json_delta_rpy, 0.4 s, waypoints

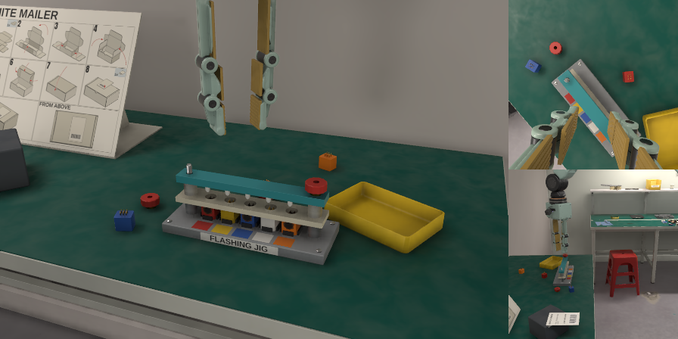R 743 -381 183, -1 1 -100, 69 -73 -1, 46. Camera 109 -652 416, 84 33 -42, 36 -93 -1

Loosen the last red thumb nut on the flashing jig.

{"arm": {"position": {"x": -2.4, "y": -60.7, "z": -14.1}, "rotation": {"roll": -0.8, "pitch": -0.2, "yaw": -33.4}}}
